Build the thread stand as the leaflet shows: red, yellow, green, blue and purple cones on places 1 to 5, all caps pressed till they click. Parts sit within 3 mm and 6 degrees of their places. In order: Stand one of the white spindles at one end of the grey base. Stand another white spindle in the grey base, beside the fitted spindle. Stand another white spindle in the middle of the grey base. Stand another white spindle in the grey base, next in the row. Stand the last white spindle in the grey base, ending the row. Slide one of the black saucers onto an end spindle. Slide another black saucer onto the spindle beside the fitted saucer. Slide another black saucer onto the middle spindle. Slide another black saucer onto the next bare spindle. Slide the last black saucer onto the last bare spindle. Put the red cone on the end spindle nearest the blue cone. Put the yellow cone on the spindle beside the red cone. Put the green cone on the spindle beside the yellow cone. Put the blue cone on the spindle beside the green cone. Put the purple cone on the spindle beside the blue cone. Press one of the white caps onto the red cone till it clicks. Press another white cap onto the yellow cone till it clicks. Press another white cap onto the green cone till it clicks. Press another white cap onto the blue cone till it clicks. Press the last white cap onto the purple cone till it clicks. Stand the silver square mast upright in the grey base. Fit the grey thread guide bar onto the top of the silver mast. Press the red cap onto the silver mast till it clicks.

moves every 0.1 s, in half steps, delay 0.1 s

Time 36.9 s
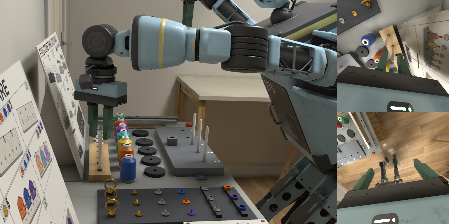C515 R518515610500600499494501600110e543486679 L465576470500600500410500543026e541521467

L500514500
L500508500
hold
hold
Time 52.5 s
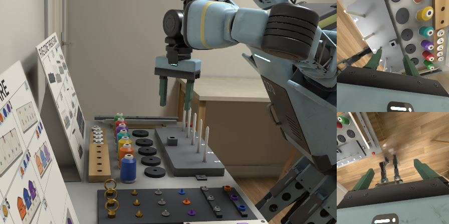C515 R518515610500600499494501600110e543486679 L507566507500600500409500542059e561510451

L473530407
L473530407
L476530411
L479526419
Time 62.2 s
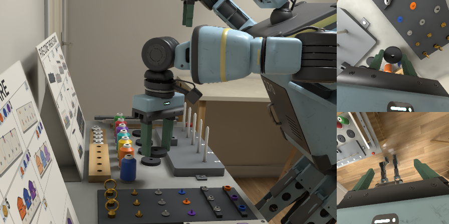C515 R518515610500600499494501600110e543486679 L498576460499600500428499430048e572520442

L581450553e550496481
L584456557
L582468558
L576476555
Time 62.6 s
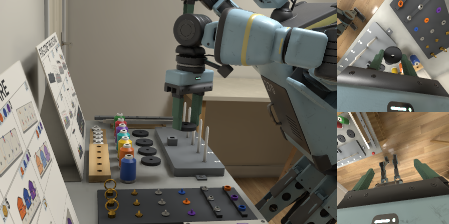C515 R518515610500600499494501600110e543486679 L516566472499600499428499430048e583518438

L558490541
L539502526
L522510514
L511510509
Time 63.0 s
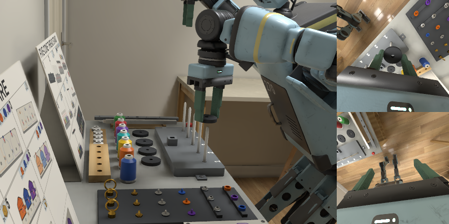C515 R518515610500600499494501600110e543486679 L527564480500600499428499430048e588520436

L505506504
L502502501
hold
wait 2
L497512501
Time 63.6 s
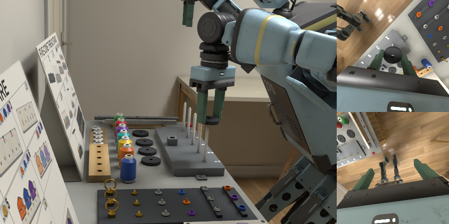C515 R518515610500600499494501600110e543486679 L528565481500600500428500430048e589520436

L497524501
L499526502
L500528500
L500542500
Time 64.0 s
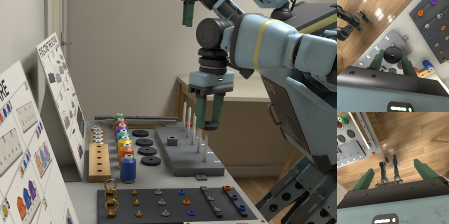C515 R518515610500600499494501600110e543486679 L527569481500600500428500430048e589521436

L500556500
L500564500
L500562500
L500550500
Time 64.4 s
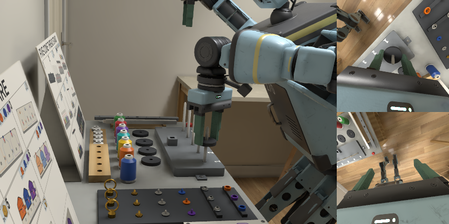C515 R518515610500600499494501600110e543486679 L527580481500600500428500430048e589525435

L500534500
L500522500
L500514500
hold
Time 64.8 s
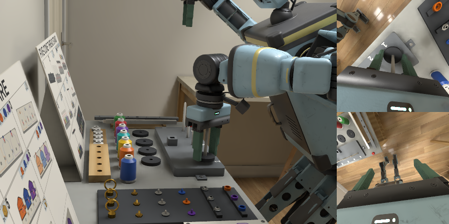C515 R518515610500600499494501600110e543486679 L527589481500600500428500430048e588527435

hold
hold
L500500500500502500510
hold
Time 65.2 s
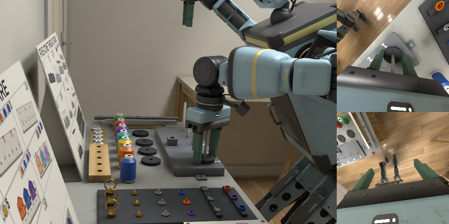C515 R518515610500600499494501600110e543486679 L527590481500600500428500430048e588527435

hold
hold
L497486501
L495462502
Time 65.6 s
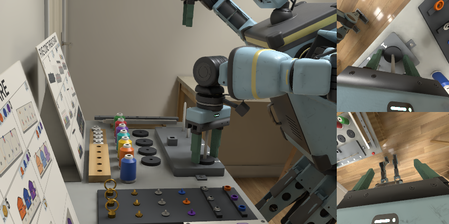C515 R518515610500600499494501600110e543486679 L527588481500600500428500431058e588527435

L481440505
L457424509500498500500
L431436513e441460524
L411466520e423458536
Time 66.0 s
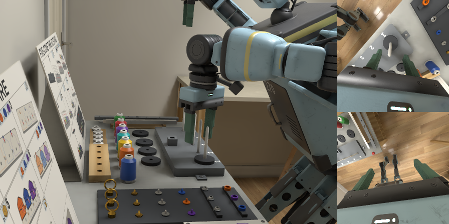C515 R518515610500600499494501600110e543486679 L520576483500600500428500430058e584523436

L405496522
L406514520500498500500
L423522516
L449520512
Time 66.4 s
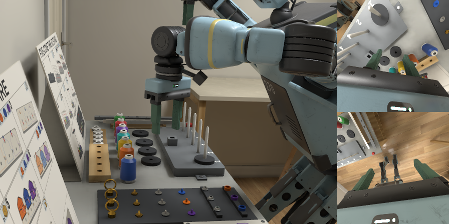C515 R518515610500600499494501600110e543486679 L500575487501600500429500430058e567517445

L471516507501500503500
L486514502
L493510501
hold
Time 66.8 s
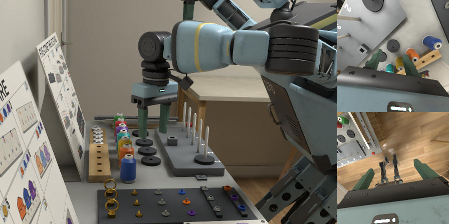C515 R518515610500600499494501600110e543486679 L494578488500600500429500430058e561518449

hold
hold
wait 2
L501522498
L502544496e498510499
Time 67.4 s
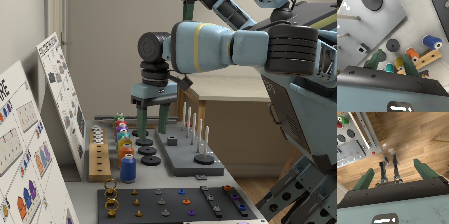C515 R518515610500600499494501600110e543486679 L494579488499600500429500430058e560519449

L501558498
L500560500
L502550501
L500534500
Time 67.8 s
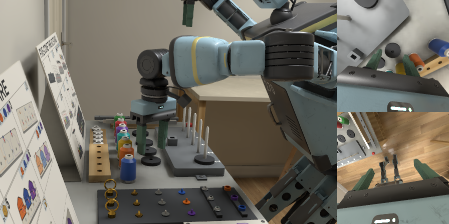C515 R518515610500600499494501600110e543486679 L494590488500600500429500430058e560522449

L500520500
L500512500
L500506500
hold
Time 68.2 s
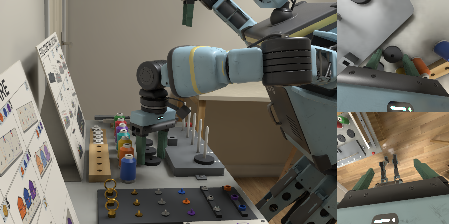C515 R518515610500600499494501600110e543486679 L494595488500600500429500430058e559524449

hold
L500500500498500499480
hold
L500500500500500500500
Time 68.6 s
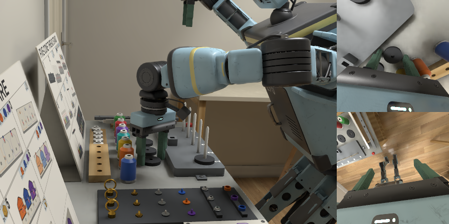C515 R518515610500600499494501600110e543486679 L494596488500600500429500430057e559524449

hold
L500496500
L500476500
L500450500
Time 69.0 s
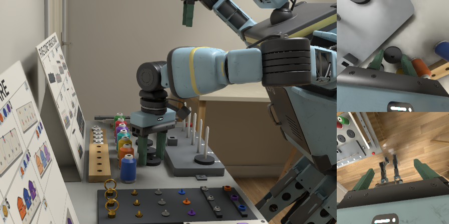C515 R518515610500600499494501600110e543486679 L494595488500600500429500430048e559524449

L504424502
L512410503e514462498
L534414508
L558428517
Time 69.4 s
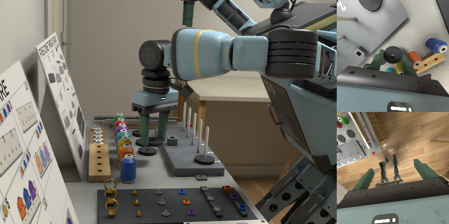C515 R518515610500600499494501600110e543486679 L495580488500600500429500430048e561518448

L576440520
L583448521
L582462523
L575476522e538492484
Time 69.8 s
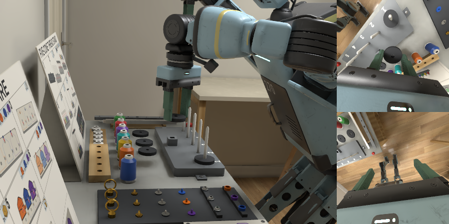C515 R518515610500600499494501600110e543486679 L511566492499600500429499430048e571515444

L556492516
L535504509
L519508506
L512508503
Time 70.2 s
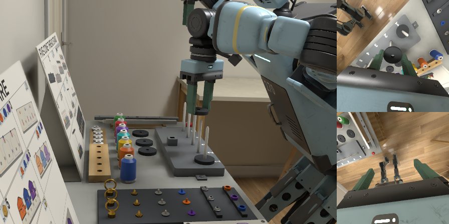C515 R518515610500600499494501600110e543486679 L523564496500600500429500430048e577514441

L505506502
hold
hold
hold
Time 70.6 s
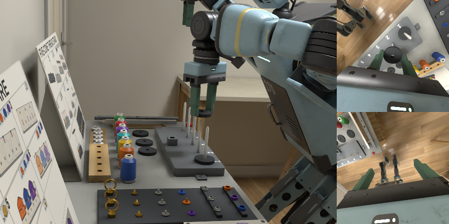C515 R518515610500600499494501600110e543486679 L525565496500600500429500430048e577515440

hold
L500512500
L500524500
L500528500
L500528500
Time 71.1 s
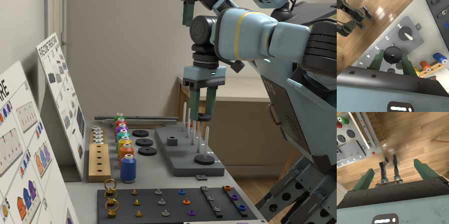C515 R518515610500600499494501600110e543486679 L525568496500600500429500430048e577516440

L500540500
L500556500
L500564500
L500564500e496514498
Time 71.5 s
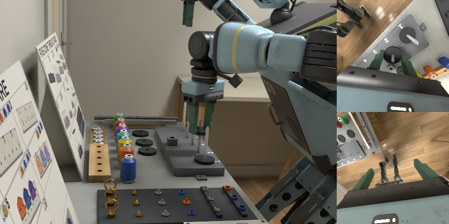C515 R518515610500600499494501600110e543486679 L525578496500600500429500430048e576519440

L500550500
L500534500
L500522500
L500516500
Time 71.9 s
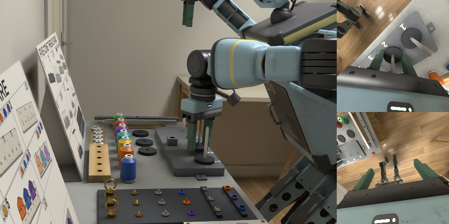C515 R518515610500600499494501600110e543485680 L525588496500600500429500430048e575522440

hold
hold
hold
L500500500500500500510
hold
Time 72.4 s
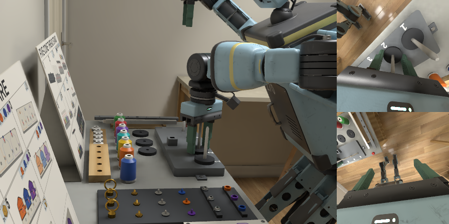C515 R518515610500600499494501600110e543485680 L525590496500600500429500430048e575523440

hold
hold
L497486501
L495462502
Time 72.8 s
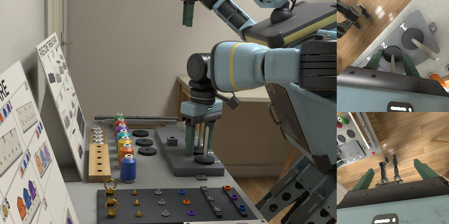C515 R518515610500600499494501600110e543485680 L525589496500600500429500430058e575523440

L480438506
L456424511
L431436518e450460535
L413468525e433464547
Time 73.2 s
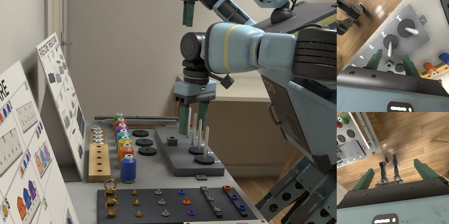C515 R518515610500600499494501600110e543485679 L518576498500600500429500430058e572518442

L405498528
L405516526
L423522521
L448520514
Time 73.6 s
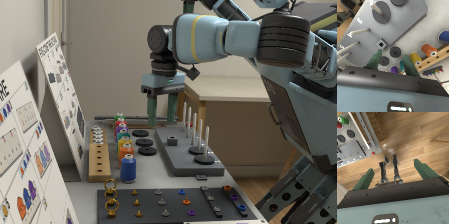C515 R518515610500600499494501600110e543486679 L497575503501600500429500430058e557514453

L471516507
L484514502
L493510501
hold
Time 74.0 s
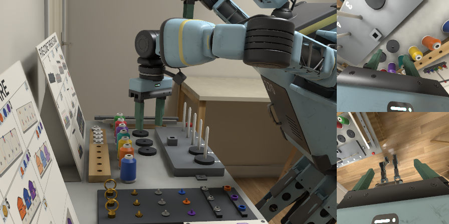C515 R518515610500600499494501600110e543486679 L491579505500600500429500430058e551515457

L500502500
hold
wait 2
L500520500
L501544498
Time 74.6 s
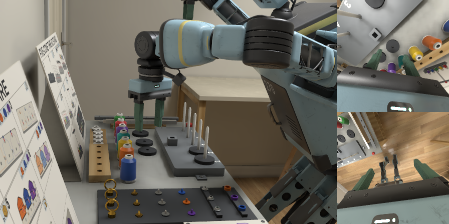C515 R518515610500600499494501600110e543486679 L491579505500600500429500430058e551516457

L501558498
L500558500e492520503
L499548502e495514502
L500532500e495512502
